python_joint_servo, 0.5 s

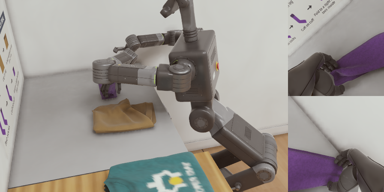R joints 67 54 -61 116 37 -103 90, 507 -307 819, 0 -1 -100, 73 -68 1, 54, tips 15 13 124, 21 81 125, 4 81 125, -13 82 122, -28 84 109. L joints 101 8 -101 104 61 -102 128, 467 -4 822, 0 0 -100, -84 -54 0, 53, tips 15 -13 124, 21 -81 125, 4 -81 125, -13 -81 122, -28 -84 109. Torso joints 192. Base. Camera -231 1507 1746, 28 -82 -50, -95 -30 -5
right.servo_j([1.173, 0.949, -1.060, 2.020, 0.646, -1.801, 1.577])
right.gripper.move(0.054)
right.move_thumb(0.015, 0.013, 0.124)
right.move_index(0.021, 0.081, 0.125)
right.move_middle(0.004, 0.081, 0.125)
right.move_ring(-0.013, 0.082, 0.122)
right.move_little(-0.028, 0.084, 0.109)
left.servo_j([1.771, 0.144, -1.770, 1.821, 1.069, -1.781, 2.240])
left.gripper.move(0.053)
left.move_thumb(0.015, -0.013, 0.124)
left.move_index(0.021, -0.081, 0.125)
left.move_middle(0.004, -0.081, 0.125)
left.move_ring(-0.013, -0.081, 0.122)
left.move_little(-0.028, -0.084, 0.109)
torso.move(0.192)
base.move(0.000, 0.000, 0.000)

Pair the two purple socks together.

right.servo_j([1.179, 0.949, -1.056, 2.024, 0.650, -1.808, 1.576])
right.gripper.move(0.060)
right.move_thumb(0.015, 0.009, 0.124)
right.move_index(0.021, 0.083, 0.125)
right.move_middle(0.004, 0.085, 0.125)
right.move_ring(-0.013, 0.085, 0.122)
right.move_little(-0.028, 0.087, 0.109)
left.servo_j([1.855, 0.186, -1.711, 1.868, 1.145, -1.815, 2.195])
left.gripper.move(0.056)
left.move_thumb(0.015, -0.011, 0.124)
left.move_index(0.021, -0.082, 0.125)
left.move_middle(0.004, -0.083, 0.125)
left.move_ring(-0.013, -0.083, 0.122)
left.move_little(-0.028, -0.085, 0.109)
torso.move(0.191)
